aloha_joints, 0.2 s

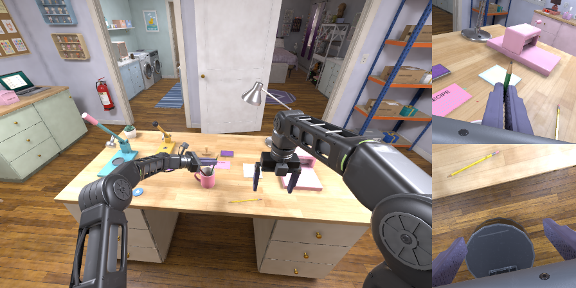R joints -37 20 -27 87 -11 78 14, 510 -156 268, 0 0 -100, 0 -100 0, 110. L joints 13 54 6 66 59 50 -114, 755 77 165, 47 -81 -34, -87 -50 0, 5. Torso joints 531. Camera 62 8 758, 82 7 -57, 9 -100 0
[0.224, 0.951, 0.110, 1.157, 1.038, 0.866, -1.983, 0.05, -0.638, 0.356, -0.465, 1.525, -0.190, 1.368, 0.239, 1.00, 0.531]

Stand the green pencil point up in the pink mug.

[0.257, 0.978, 0.123, 1.171, 1.047, 0.862, -2.037, 0.00, -0.639, 0.356, -0.465, 1.526, -0.191, 1.368, 0.239, 1.00, 0.531]
